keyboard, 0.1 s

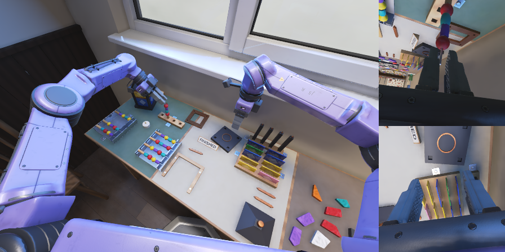R 197 443 374, 0 100 0, 53 1 85, 60. L -129 482 535, 64 74 -19, 29 0 96, 14. Base. Head 7 52. Camera 625, 0 79 61, 100 0 0

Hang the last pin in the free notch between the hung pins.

L> f1 s1
